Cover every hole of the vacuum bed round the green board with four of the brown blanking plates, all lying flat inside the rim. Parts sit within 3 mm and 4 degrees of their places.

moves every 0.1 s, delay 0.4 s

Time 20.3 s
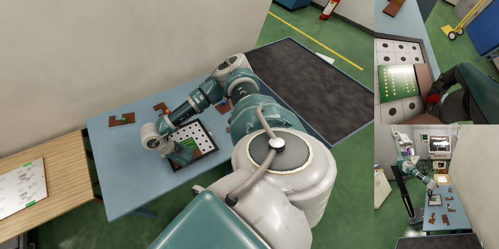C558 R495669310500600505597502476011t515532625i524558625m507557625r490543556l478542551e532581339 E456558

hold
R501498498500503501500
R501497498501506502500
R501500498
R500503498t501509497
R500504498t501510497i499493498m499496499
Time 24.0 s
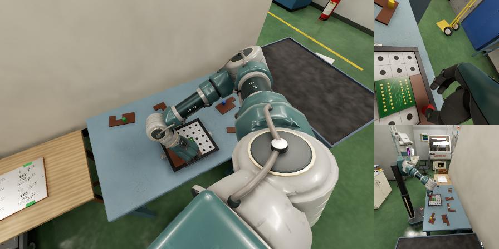C558 R499662313498600502595503469034t515522625i524571626m506571625r490541566l478540559e540576340 E456558

R554500531500510499500l501500500
R554500530500510499500
R554499530500510499500
R554499531500510500500
R553500531500509500500
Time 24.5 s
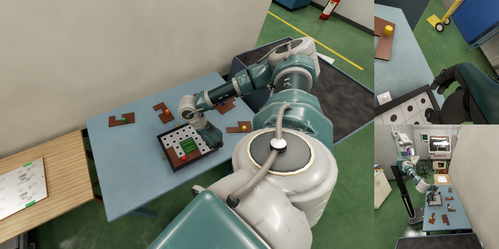C558 R527662329498600501589502454034t515522625i524571626m506571625r490540566l478539560e564566334 E456558

R549503527500509500500
R542506523500508499500
R529509517500505499500
R517512510500503500500
R507511504
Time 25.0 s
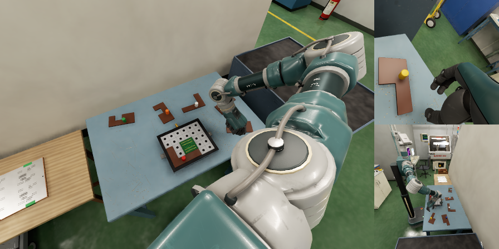C558 R555662345499600500579501439034t515522625i524571626m506571625r490540566l479539560e579558325 E456558

R502508500
R500504498
hold
hold
hold
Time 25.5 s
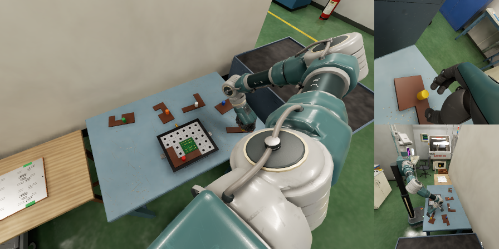C558 R567667352499600500575500433034t515523625i524571626m506571625r490540566l479539560e579559325 E456558

hold
hold
R499499498
hold
R500499498
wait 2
R500499498
R500498498
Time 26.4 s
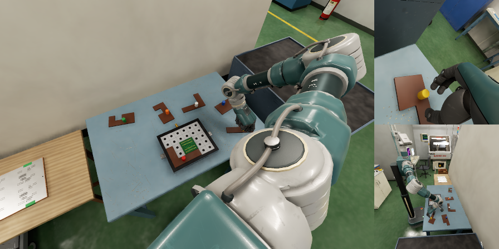C558 R567668351500600500575500434034t515523625i524571626m506571625r490540566l479539560e579559325 E456558

R500497499
R500497499
hold
R502499498
R505499499
R508499499
R509499499
R509501498
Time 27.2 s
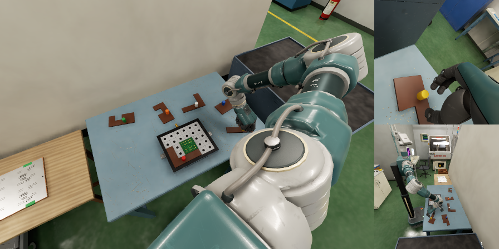C558 R567667351500600500575500434034t515523625i524571626m506571625r490540566l479539560e579559325 E456558

R506505498
R503509498
R500514499
R500515499e488508510
R499513499e489507508
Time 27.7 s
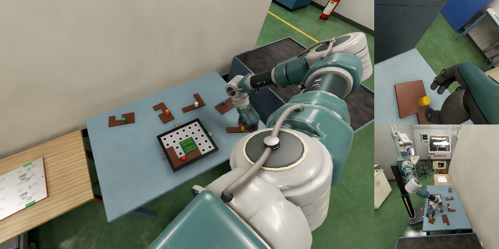C558 R570667351500600500575500433034t515523625i524571626m506571625r490540566l479539560e580558324 E456558

R499509500
R500505497500500499500
R500501498
hold
hold
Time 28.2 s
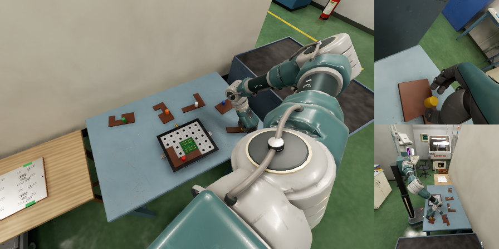C558 R571674352500600500575500434034t515523625i524571626m506571625r490540566l479539560e577561326 E456558

Rt500506500i500493500m500495500
hold
Ri500493500
Rt500505500i499493500m500495500
Rt500505500i500493500m500495500
Rt500505500i500493499m500495500
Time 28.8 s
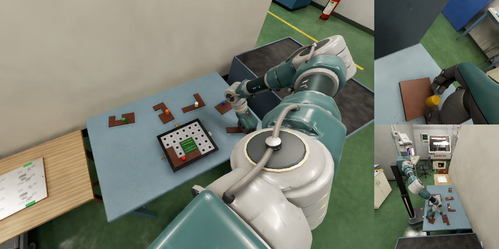C558 R571676351500600500575500434032t515523625i524570626m506571625r490540566l479539560e576562327 E456558

Rt500505500i500493499m500495500
Rt500500499i500498499m500495500
Rm500495500
Rm500495500
Ri499499500m500495500
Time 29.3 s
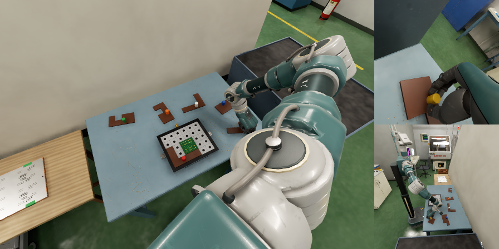C558 R571676351500600500575500434015t515531625i524559626m506562625r490540566l479539560e576562327 E456558

Rt501505499i499498499m500499499
Rt501510498i499496499m500499498r500501498l500500498
Rt501514496i499495498m500497497r500500497l500500497
R500495499t501511497m500497498l501500497
R500489499t501507499i499496499r500500497l501500497
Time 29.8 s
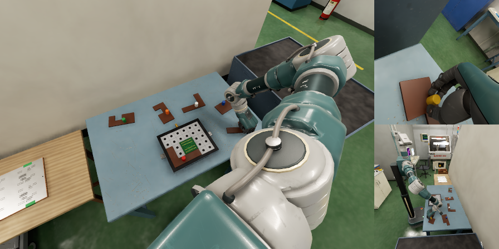C558 R571676351500600500575500434013t515529624i524558625m506556626r490540566l479539560e576562327 E456558

R500480499r500500497
R499472498l500500498
R495469497500497500500t500508498m500497499r499500497l500500498
R488471495500491501500t500509497i499495498l500500498
R476479493500484501500t501510497i499494498m500496499r500501497l500501498
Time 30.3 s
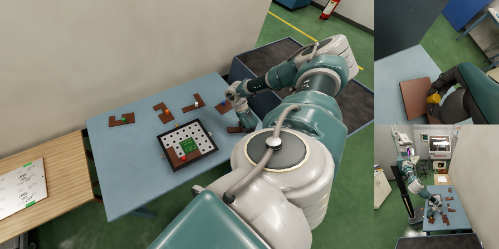C558 R571674351500600500575500434011t515532624i524558625m506557625r491540563l479539557e577561326 E456558

R464489491500476501500t501511497m500495498r500501498l500501498
R454496489500470501500r500501498
R449499488499466501500r500501499l500501499
R446499487499464501500l500501499
R446499487499464501500
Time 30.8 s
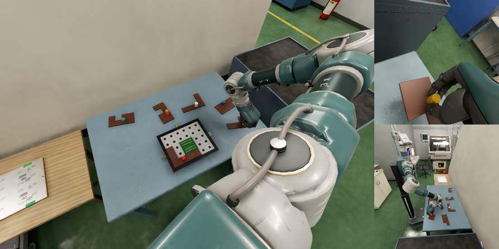C558 R566660350499600500582501443011t514532624i524558625m506557625r490540559l479539553e583555322 E456558

R446499487499465501500r499501499l500501499
R447500487499465501500e471512517
R446500487499464501500e469511517
R446499488499464501500e468512515
R446499488499464500500e467512514
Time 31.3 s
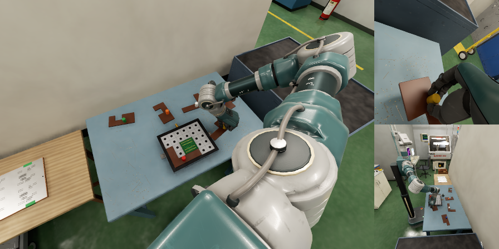C558 R540659345498600497600502499010t514532624i524558625m506557625r490541557l478541551e575560328 E456558

R446499487499464500500e466510513
R447499487499465500500e465508511
R448499488499466500500
R454501489499470500500
R464504491499476500500
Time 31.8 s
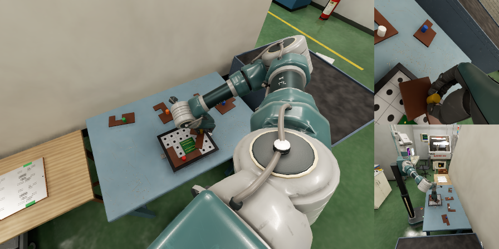C558 R512660339500600494580503560010t514532624i524558625m506557625r490542556l478542551e559567337 E456558

R476508494500484500500
R488512496500491501500
R496512497t501509497m500496498r500501499
R499510498t501507498i499495498m500497498r500501500
R500506499
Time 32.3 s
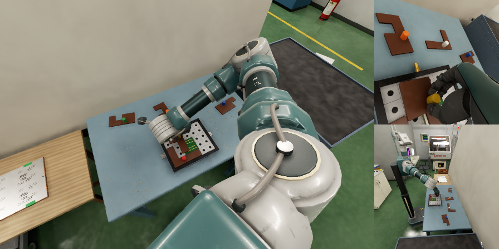C558 R488661334505600493536505593010t514532624i524558625m506557625r490542556l478542551e542571341 E456558

hold
Ri499496499
hold
hold
R500501499501503503500
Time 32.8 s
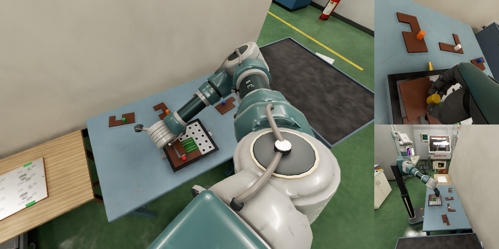C558 R484666333505600493528505596011t514532624i524557625m506557625r490543556l478542551e538574341 E456558

R500502500502506505500
R500504499501505504500
R500505499
R499505499
R499505499
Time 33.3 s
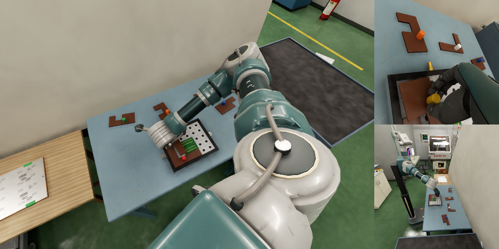C558 R484667334504600493529505595011t515532624i524558626m506557625r490543556l478542551e539574341 E456558

hold
R499501499
R498499499
R497499499
R499501499502501502500
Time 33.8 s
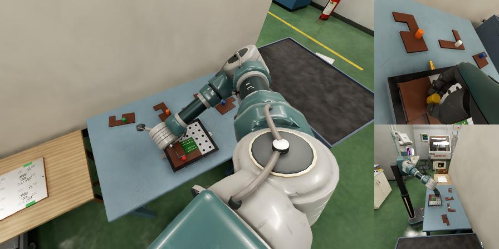C558 R484669334500600494533506594011t515532624i524558626m506557625r490543556l478542551e538576341 E456558

R500503498504500504500
R501503497504500504500t502509497i499495498m499497499
R501502497503500503500t503510497
hold
Rt502507498
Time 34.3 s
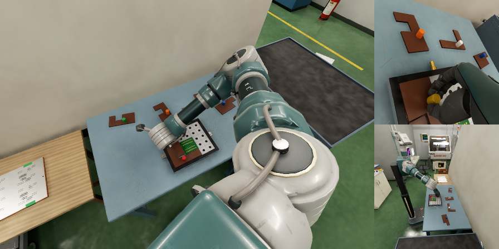C558 R483670334499600495534505594011t514532624i524557625m506557625r490543556l478542551e538576340 E456558

R500500499
hold
Rt502506499i499497499m500498500
R500499499t501502500i500499500m500499500
Rt500499500i500501500m500501500
Ri500502500m500502500
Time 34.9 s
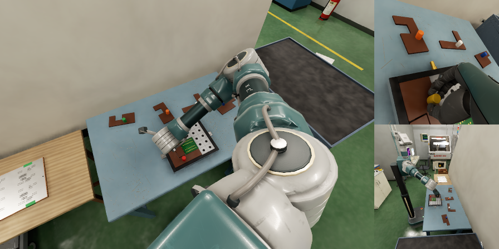C558 R483671334495600499533503594011t514531624i524558625m506557625r490543556l478542551e539578340 E456558

R500499498t500498500i500502500m500503500
Rt500498500i500503500m500503500
R500499499t500495500i500507500m500507500r500499501l500499501
Rt500492500i500511500m500511500r500499504
Rt501494500l501498505
Rm501506500r500499507l501499503
Ri499502500r500499505l501499506
Rr500499505
Rr500500502l500499504
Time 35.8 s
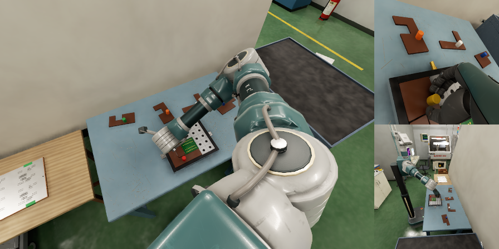C558 R483671334495600499533503594028t514524624i524568625m506567625r490542558l478541552e539577340 E456558

Rr500500502l500500502
hold
R500497499
R500492499
R500486499
R500481499
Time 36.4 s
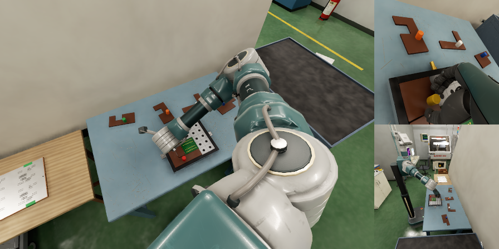C558 R483671334495600499533503594034t515522624i523571625m507571625r490541565l478539559e539577340 E456558

R494482501500498500500
R485487505500495499500
R471493512501490499500
R457497519501485499500e475494505
R445499523500481499500e468494505
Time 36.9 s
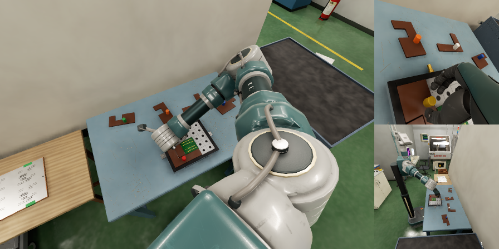C558 R484666334495600499533503594034t515522624i523571625m507571625r490541566l478539559e541575340 E456558

R439499526500479499500e465494504
R437499527501478500500e464494502
R436498528501478500500e464495500
R436498528502478500500e462498497
R436498527502478500500
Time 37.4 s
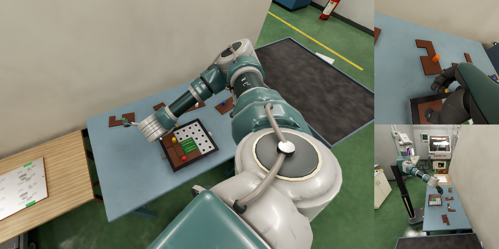C558 R466662342497600498514502599034t515522624i523571625m507571625r490541566l478539559e531572342 E456558

R439500525501479500500
R445503523501481500500
R457507518501485500500
R472511512501490501500
R486511506501495501500
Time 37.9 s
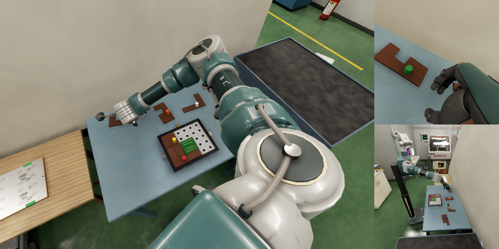C558 R434662357499600499474501597034t515522624i523571625m507571625r490541566l478539559e511570342 E456558

R496510501
R500507499
hold
R500500498
hold
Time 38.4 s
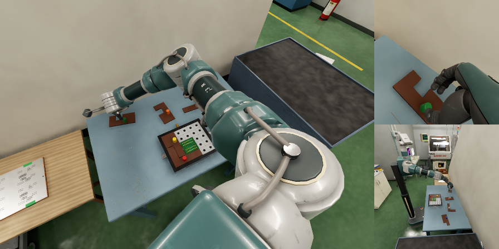C558 R415666366500600500453500588034t515522624i523571625m507571625r490541566l478539559e497573337 E456558

hold
hold
R506504499
R510510500
R509516500
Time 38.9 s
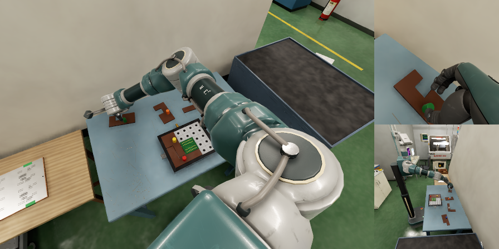C558 R414668366500600500452500588034t515522624i523571625m507571625r490541566l478539559e496575336 E456558

R504518499
R500515498
R500509498
R500503498
hold
hold
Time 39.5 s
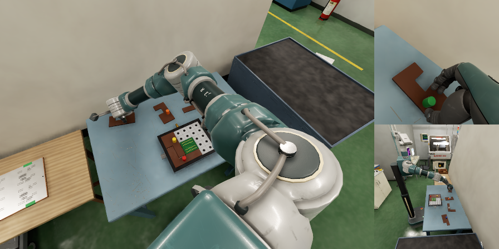C558 R417673367500600500452500588034t515522624i523571625m507571625r490541566l478539559e497578336 E456558

hold
Rt500505500i500495500m500495500
hold
Ri500495500m500495500
Rt500504500i500495500m500495500
Rt500504500i500495500m500495500
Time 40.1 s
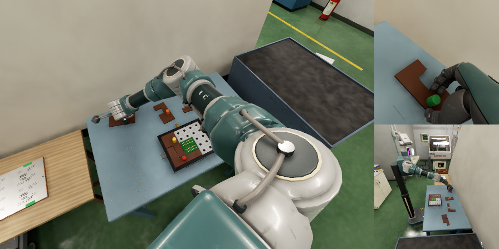C558 R417677367500600500452500588034t515522624i523571625m507571625r490541566l478539559e496580335 E456558

Ri500495500m500495500
Rt500504500i500494500m500495500
Rt500504500i500495500m500495500
Rt500504500i500494500m500495500
Rt500501500i500498500m500499500
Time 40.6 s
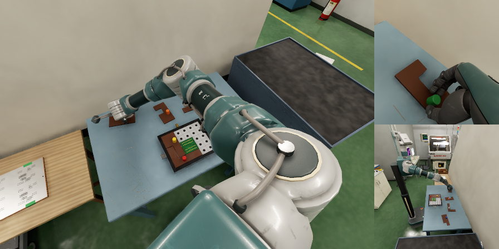C558 R417677367500600500452500588020t515528624i523564626m507564625r490541566l478539559e496580335 E456558

Rt500505499i500497499m500499499r500500499
Rt501510497i499496498m499497498r500500497l501500498
Rt501513496i499494498m499495498
R500500499r500500497l501500497
R500496499t501510497r500500497
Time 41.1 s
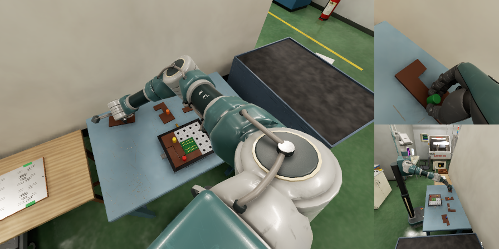C558 R417677367500600500452500588013t515531625i524558626m507558626r490541566l478539559e496580335 E456558

R500489498l501500498
R501479498i498493497r500500497l500500498
R501470499m500495498l500500498
R504467498500503500500
R508469497500508500500t501512497r500501497l500501498
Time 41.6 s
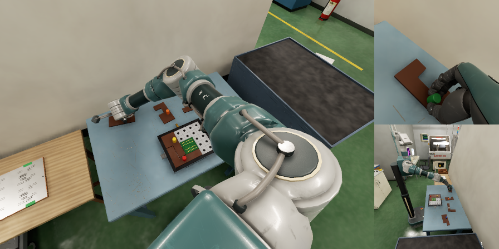C558 R417676367500600500452500588010t515533624i524558626m506558625r490541562l479539556e496579335 E456558

R515478495500516499500l500501498
R523488493500525499500
R529496491500532499500r500501498l500501498
R534499491501536499500
R535500491500537499500
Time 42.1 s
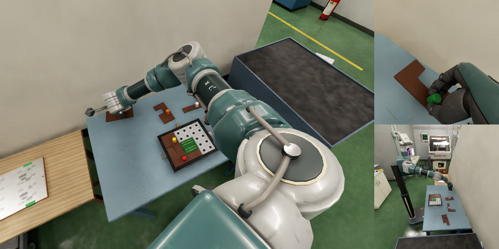C558 R419663366500600500457500590010t515533624i524558625m506558625r490540559l479540554e501571339 E456558

R535500491500537498500i499492498r499501499
R535500491500538498500
R535500490500538498500
R535501490500538499500
R535501491499538499500
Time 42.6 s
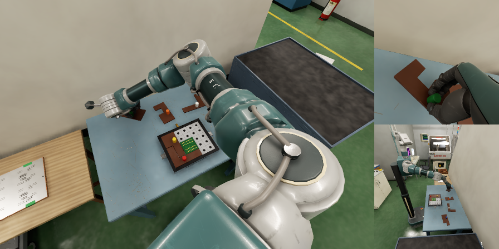C558 R434660363500600501511499599010t515533624i524558625m506558625r490542556l478541551e504572340 E456558

R535500492499538499500
R535500492499538498500
R535500491499538498500
R535500491499537499500
R535499491499537499500e519498504
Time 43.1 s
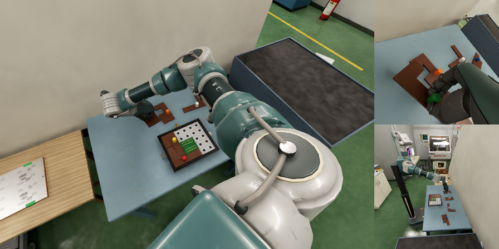C558 R452660359502600500571499571010t515533624i524558626m506558625r490542556l478541551e507576339 E456558

R535499491499537499500e520494505
R534499492499538499500e525497503
R534499491499538499500
R534499492499537499500t503511496i498492497m500494497r500501500l500501500
R534499492499535500500
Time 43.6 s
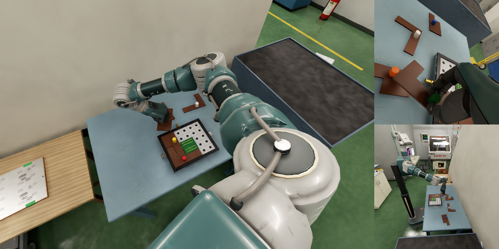C558 R470660355502600497599498511010t515533624i524558626m506558625r490542556l478541551e515579340 E456558

R530501492499531500500
R523504494499525500500
R514509495499517500500
R507512497500509500500
R503512498500503500500
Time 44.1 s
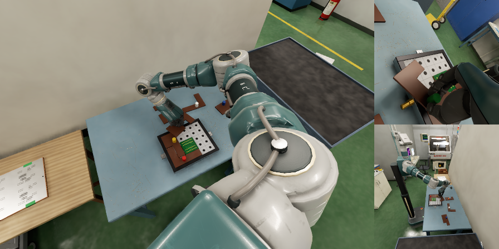C558 R488660351501600495585497447010t515532624i524557626m506557625r490543556l478542551e532578340 E456558

R501509498500501500500m500496498
R500506498
hold
R500500499
hold
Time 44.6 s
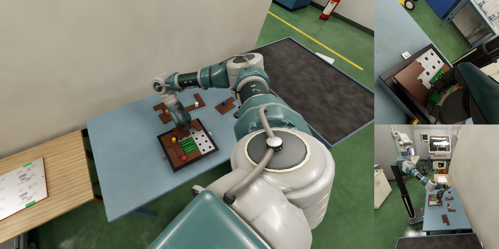C558 R495665349499600495567497426010t515532624i524557626m506557625r490543556l478542551e539580339 E456558

hold
R500500498499501497500
R501501498499502494500
R501503498499502495500
R501504499
R501506499
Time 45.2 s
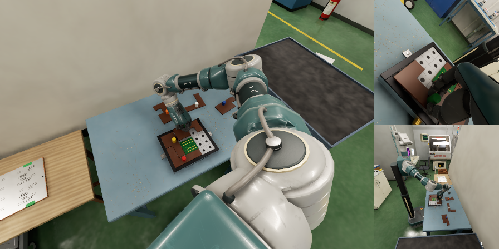C558 R495667349499600494567496426010t515532624i524557626m506557625r490543556l478542551e539580339 E456558

R501505499
R501503499
R500500500
R500499501
R501499501
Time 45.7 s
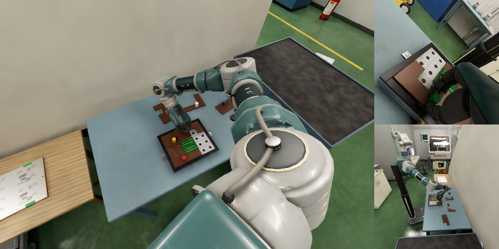C558 R495669349505600493565491424010t516532624i524557626m506557625r490543556l478542551e535582338 E456558

R501501500503500500500
R500502498505500499500
R500503498505500499500
R500502498504500499500
hold
